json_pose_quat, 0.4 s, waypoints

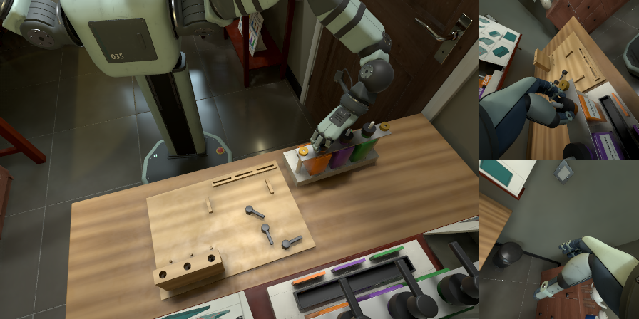R 475 -328 1239, 1 1 -100, 96 -29 0, 81, tips 13 -10 103, 18 89 104, 3 90 105, -11 90 102. L 402 509 944, 0 0 -100, -55 83 1, 28, tips 13 -19 104, 20 -59 105, 5 -60 106, -8 -34 48. Base. Camera 813 277 1536, -54 1 -84, 7 100 -3
{"right": {"position": [0.475, -0.328, 1.239], "rotation": [0.000, -0.803, -0.597, -0.004], "gripper": 0.081, "thumb": [0.013, -0.010, 0.103], "index": [0.018, 0.089, 0.104], "middle": [0.003, 0.090, 0.105], "ring": [-0.011, 0.090, 0.102]}, "left": {"position": [0.402, 0.509, 0.944], "rotation": [0.002, 0.288, -0.958, -0.003], "gripper": 0.028, "thumb": [0.013, -0.019, 0.104], "index": [0.020, -0.059, 0.105], "middle": [0.005, -0.060, 0.106], "ring": [-0.008, -0.034, 0.048]}, "base": [0.000, 0.000, 0.000]}

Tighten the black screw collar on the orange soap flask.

{"right": {"rotation": [0.000, -0.802, -0.598, -0.005]}, "left": {"position": [0.400, 0.511, 0.944], "rotation": [0.000, -0.059, -0.998, -0.003], "gripper": 0.029, "thumb": [0.014, -0.019, 0.104], "middle": [0.005, -0.061, 0.105], "ring": [-0.008, -0.033, 0.050]}}
